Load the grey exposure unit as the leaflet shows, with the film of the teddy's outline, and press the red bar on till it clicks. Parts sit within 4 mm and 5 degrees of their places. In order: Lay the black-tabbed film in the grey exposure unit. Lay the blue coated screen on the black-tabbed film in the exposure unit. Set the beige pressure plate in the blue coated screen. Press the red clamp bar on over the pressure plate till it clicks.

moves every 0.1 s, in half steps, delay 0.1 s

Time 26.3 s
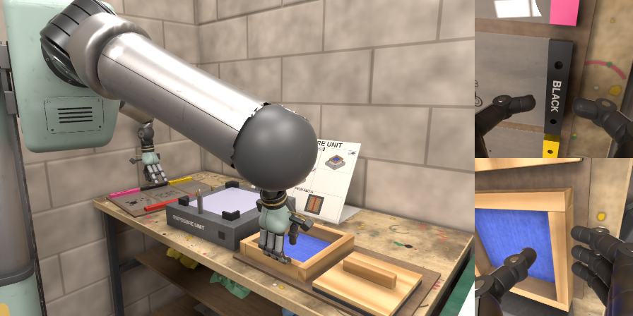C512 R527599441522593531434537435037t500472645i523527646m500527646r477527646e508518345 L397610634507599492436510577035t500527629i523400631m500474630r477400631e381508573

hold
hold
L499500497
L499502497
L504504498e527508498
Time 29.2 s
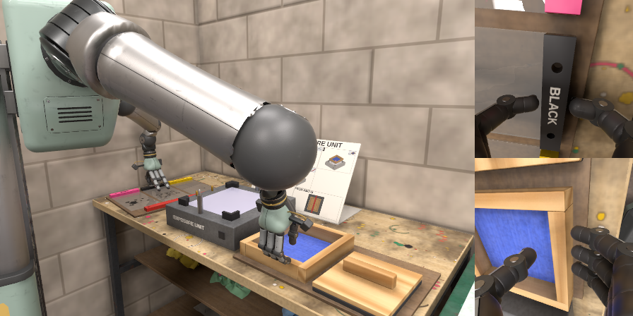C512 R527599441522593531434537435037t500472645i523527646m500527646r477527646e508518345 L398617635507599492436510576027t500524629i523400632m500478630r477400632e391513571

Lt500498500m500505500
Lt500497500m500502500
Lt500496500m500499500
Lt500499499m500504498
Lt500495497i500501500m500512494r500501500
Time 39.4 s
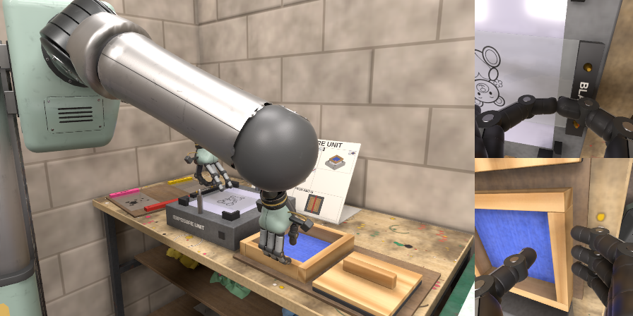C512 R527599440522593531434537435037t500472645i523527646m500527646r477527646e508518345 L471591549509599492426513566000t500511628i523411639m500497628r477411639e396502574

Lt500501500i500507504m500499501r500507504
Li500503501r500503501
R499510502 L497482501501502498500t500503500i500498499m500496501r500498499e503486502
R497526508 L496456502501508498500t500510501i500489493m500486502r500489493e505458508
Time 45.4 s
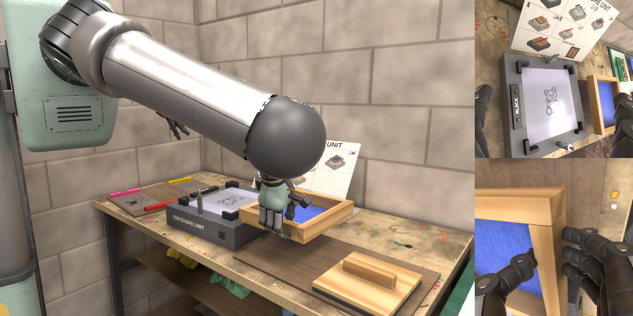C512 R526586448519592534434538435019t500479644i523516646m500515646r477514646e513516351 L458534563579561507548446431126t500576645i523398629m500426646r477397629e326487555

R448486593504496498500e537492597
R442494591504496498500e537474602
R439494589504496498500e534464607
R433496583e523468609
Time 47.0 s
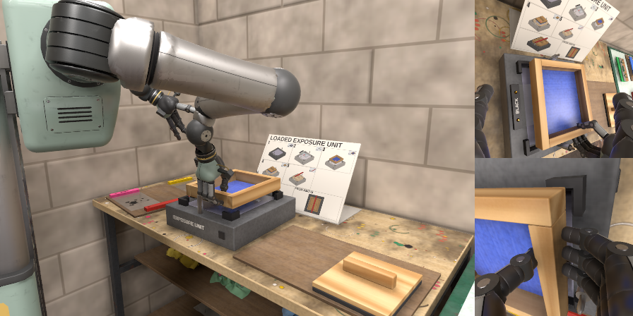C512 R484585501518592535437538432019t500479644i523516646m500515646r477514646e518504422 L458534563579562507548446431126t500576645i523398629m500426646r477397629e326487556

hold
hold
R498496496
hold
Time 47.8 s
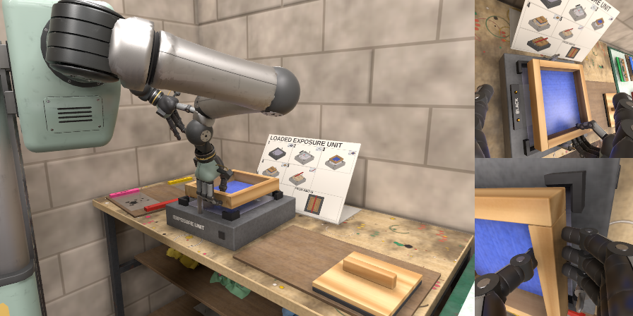C512 R482585502516592535437537431019t500479644i523516646m500515646r477514646e518503422 L458534563579561507548446431126t500576645i523398629m500426646r477397629e326487555

R496504500500498500500
R497506498
R498508496
R499506497
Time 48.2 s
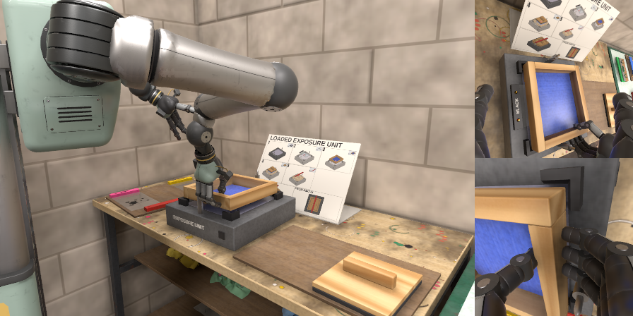C512 R482587502515593533438535430019t500479644i523516646m500515646r477514646e518501425 L458534563579561507548446431126t500576645i523398629m500426646r477397629e326487555

R499506497
R499508497
R499508497
R498508496
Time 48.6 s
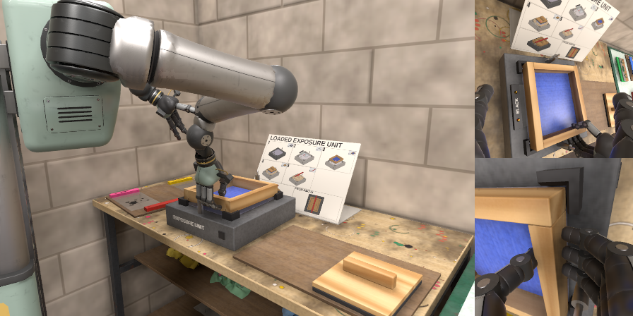C512 R482589502515593533438535430019t500479644i523516646m500515646r477514646e517503424 L458534563579561507548446431126t500576645i523398629m500426646r477397629e326487555

R498506496
R499506497
R499506497
R499508497
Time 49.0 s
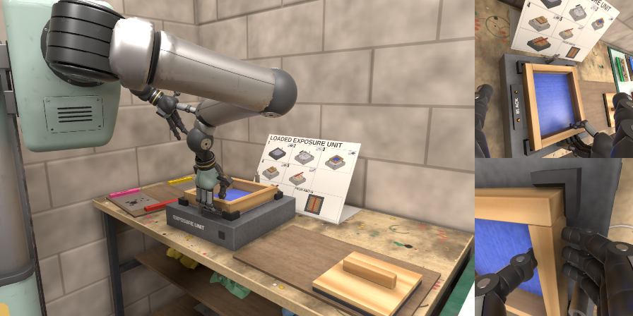C512 R482592502515593533438535430019t500479644i523516646m500515646r477514646e517504424 L458534563579561507548446431126t500576645i523398629m500426646r477397629e326487555

R499504497
R499500497
R499500497
hold
hold
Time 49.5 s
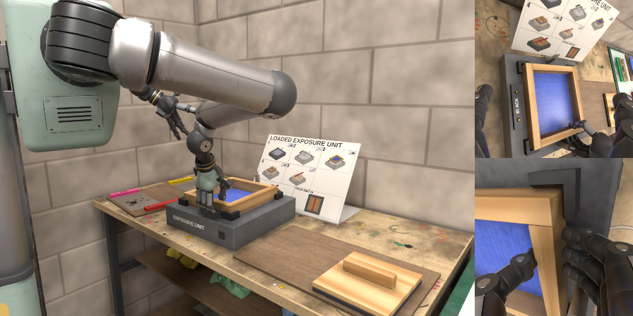C512 R482593502515593534438536430019t500479644i523516646m500515646r477514646e517505424 L458534563579561507548446431126t500576645i523398629m500426646r477397629e326487555

R499496497503500499500
hold
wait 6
R499498497500500500500t500521491i500490497m500488495r500488495
Rt500506498i500497499m500496499r500496499
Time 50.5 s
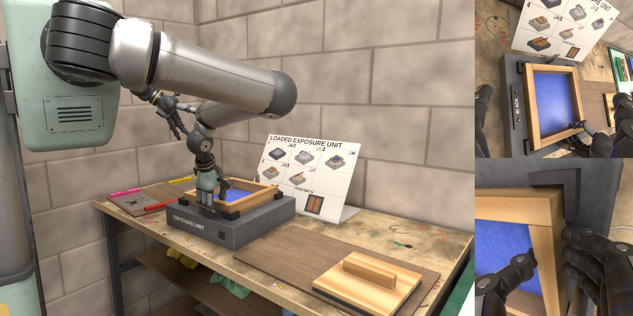C512 R482592502515593534438536430019t500479644i523516646m500515646r477514646e517505424 L458534563579561507548446431126t500576645i523398629m500426646r477397629e326487555

Rt500499500i500501500m500501500r500501500
hold
Ri500501500m500501500r500501500
Rt500500499i500501500m500501500r500501500
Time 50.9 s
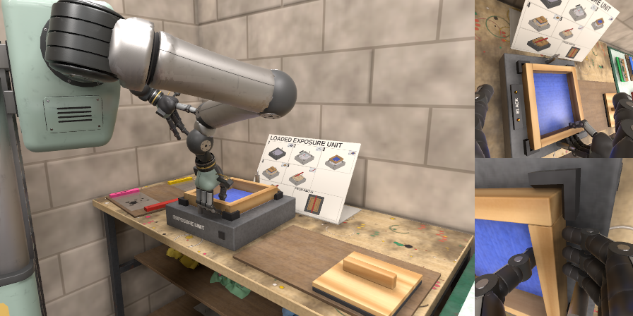C512 R482592502515593534438535430023t500476645i523518646m500517646r477516646e517505424 L458534563579561507548446431126t500576645i523398629m500426646r477397629e326487555

Rt500497500i500503500m500503500r500503500
Rt500493500i500509500m500510500r500511500
Rt500491500i500510500m500511500r500512500
Rt500494500m500508500r500509500
Rt500498500i500504501
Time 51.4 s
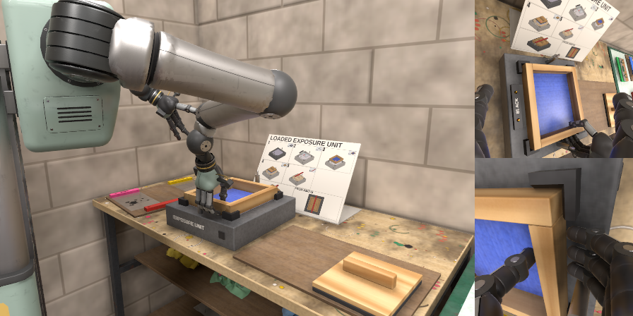C512 R482592502515593534438536430035t500471645i523524646m500524646r477524646e517505424 L458534563579561507548446431126t500576645i523398629m500426646r477397629e326487556

Rt500501500
hold
R498492499
R498480499499500502500
R499460497
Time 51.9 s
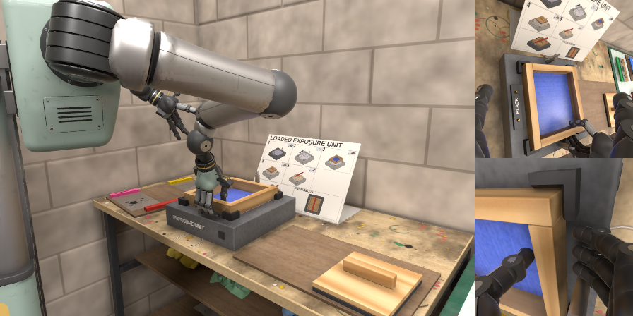C512 R482592502515593534438536430041t500470645i523529647m500528646r477528646e517505424 L458534563579561507548446431126t500576645i523398629m500426646r477397629e326487555

R505446492
R525448476500500504500
R549460457498502506500
R567480440497502508500
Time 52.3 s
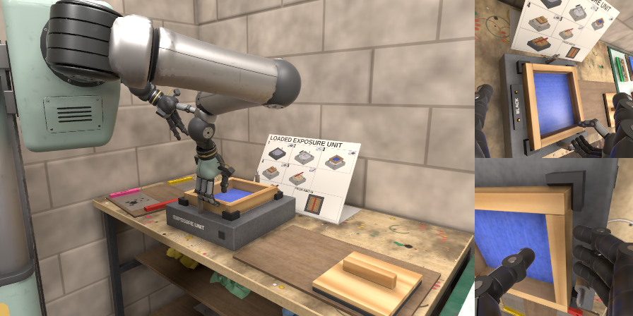C512 R484582501513593533437534430040t500470645i523528647m500528646r477528646e520499421 L458534563579561507548446431126t500576645i523398629m500426646r477397629e326487555

R578492434498500511500
R580496430499500513500
R579496432497500512500
R576498432498500511500
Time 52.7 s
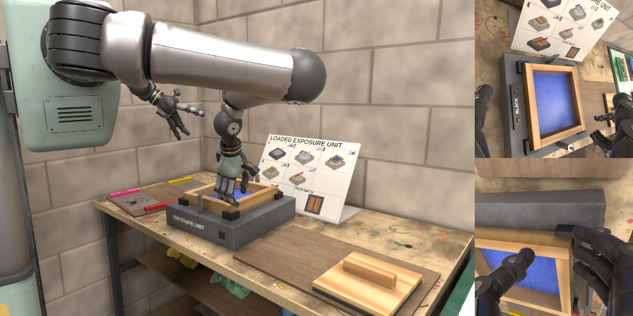C512 R500580487506595532434528430040t500470645i523528647m500528646r477528646e526497399 L458534563579561507548446431126t500576645i523398629m500426646r477397629e326487555

R579498432498500511500
R580498430497500512500e499484419
R582496431497502512500e496484431
R579498432498502511500e494488439
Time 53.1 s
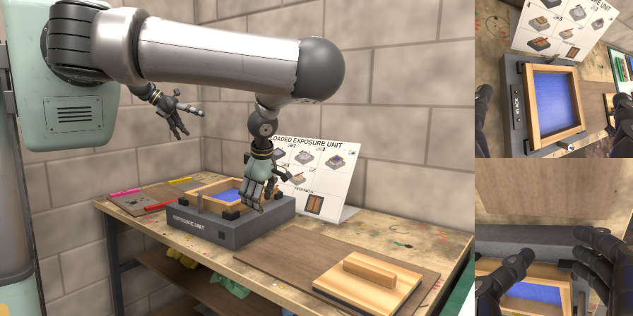C512 R517579472498595530432521429040t500470645i523528647m500528646r477528646e527494380 L458534563579561507548446431126t500576645i523398629m500426646r477397629e325487555

R580500430498500511500e493490448
R579500432498500511500e495490463
R579504432498502511500e495492471
R576510432498502511500
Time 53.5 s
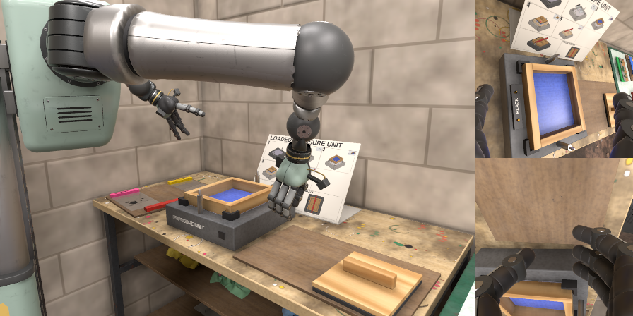C512 R534579457490595528430514430040t500470645i523528647m500528646r477528646e525492368 L458534563579561507548446431126t500576645i523398629m500426646r477397629e326487555

R576516432496500510500
R576522432496500510500
R575526434497500508500
R574532436497500508500
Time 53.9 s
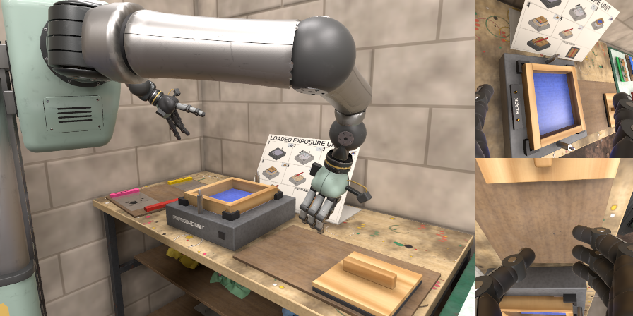C512 R551583443482595527429507430040t500470645i523528647m500528646r477528646e525491365 L458534563579561507548446431126t500576645i523398629m500426646r477397629e326487555

R571536436497502508500
R568536441498502506500
R561532446498500506500
R544522461
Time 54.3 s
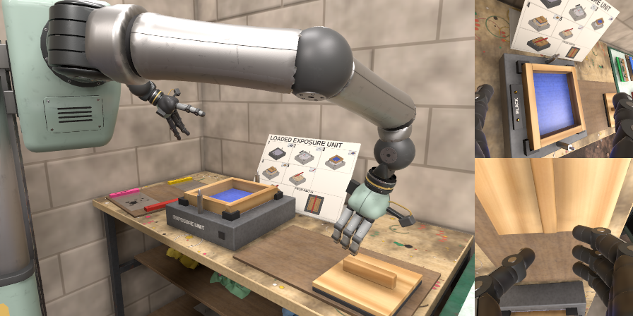C512 R567590429477594526428501430040t500470645i523528647m500528646r477528646e526494372 L458534563579562507548446431126t500576645i523398629m500426646r477397629e326487555

R526512478499500502500
R511506486
R504500493
R500500496
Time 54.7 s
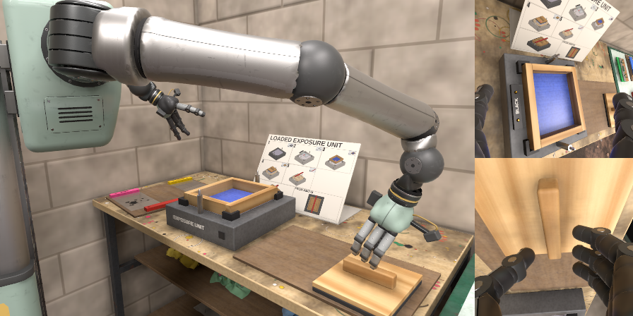C512 R574594424474593526429499430040t500470645i523528647m500528646r477528646e527496383 L458534563579562507548446431126t500576645i523398629m500426646r477397629e325487555

hold
hold
hold
hold
hold
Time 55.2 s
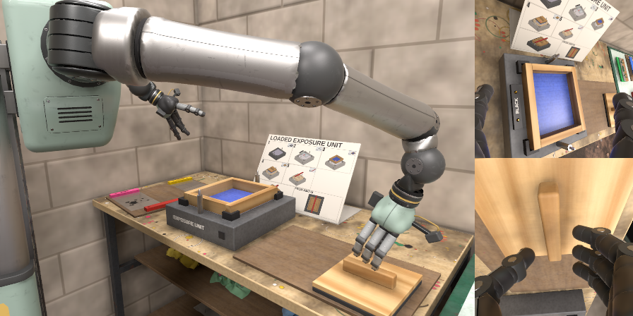C512 R574594423474593525428499430040t500470645i523528647m500528646r477528646e527496383 L458534563579562507548446431126t500576645i523398629m500426646r477397629e325487555

R495498497
hold
hold
hold
R493514503
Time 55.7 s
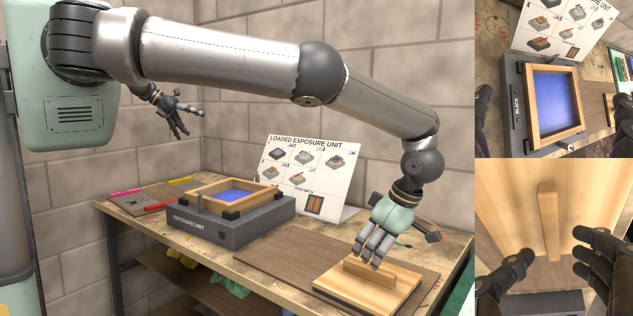C512 R574594423474593525428499430040t500470645i523528647m500528646r477528646e527496383 L458534563579561507548446431126t500576645i523398629m500426646r477397629e325487555

R488528507499502497500
R491532506
R494530501
R496530500
